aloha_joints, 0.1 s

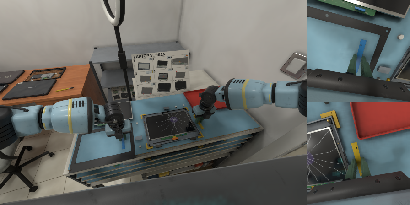R joints 100 48 -122 88 91 -58 35, 473 -337 21, 1 0 -100, 9 -100 0, 14. L joints 89 27 -107 97 -103 70 -101, 422 110 21, 1 0 -100, 8 -100 0, 14. Torso joints 511. Base. Head -8 45. Camera 101 -11 589, 70 -10 -71, -14 -99 0
[1.559, 0.465, -1.875, 1.694, -1.790, 1.220, -1.764, 0.13, 1.740, 0.835, -2.131, 1.540, 1.595, -1.014, 0.610, 0.13, 0.511, 0.000, 0.000, 0.000, -0.140, 0.784]

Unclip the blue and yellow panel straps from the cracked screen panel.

[1.558, 0.463, -1.876, 1.692, -1.794, 1.218, -1.762, 0.22, 1.738, 0.835, -2.132, 1.537, 1.592, -1.009, 0.610, 0.22, 0.510, 0.000, 0.000, 0.000, -0.143, 0.785]
